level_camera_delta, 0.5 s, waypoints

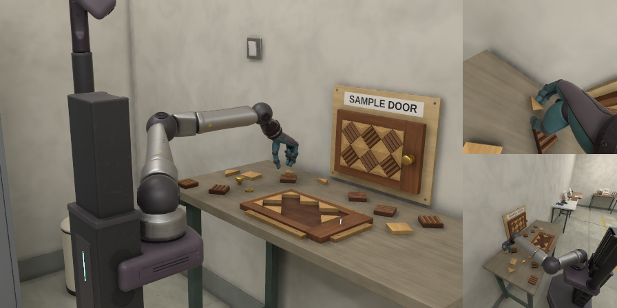R 192 531 1859, 3 100 2, 81 -3 59, 34, tips 15 23 124, 24 72 125, 6 72 125, -10 40 65, -21 39 59. Base. Camera 1377, 0 26 97, 100 0 0

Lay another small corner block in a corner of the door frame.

R509499504497420502506t500496501i500502500m500502501r500500501l500500501 B500500500
